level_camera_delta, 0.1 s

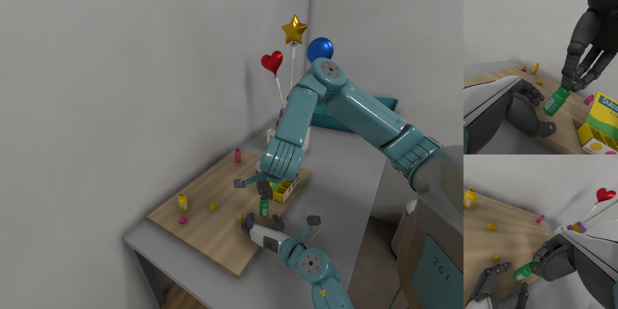R 61 427 495, 2 100 8, -4 -8 100, 2, tips 17 38 124, 24 57 125, 7 54 125. L 55 509 484, 7 33 94, 100 0 -8, 52, tips 15 -14 124, 21 -80 125, 4 -80 125. Base. Camera 555, -4 51 86, 100 7 0

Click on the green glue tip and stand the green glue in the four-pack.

R513493519501459501498t499505499i499498499m500498499 L500500501500500500501t500500500i500500500m500500500 B500500500
